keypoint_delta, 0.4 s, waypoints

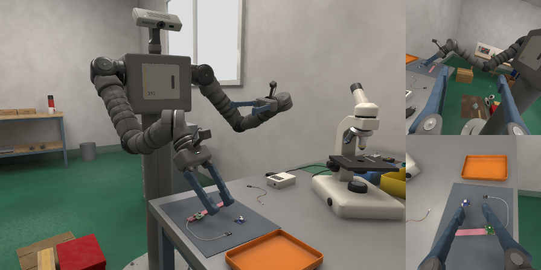R 43 287 583, 50 74 -44, -66 0 -75, 45. L 170 83 1058, -84 7 -54, -54 -13 83, 124. Camera 1150, 0 19 98, 100 0 0

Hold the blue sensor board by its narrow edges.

R567506476472499468518499523 L500500500
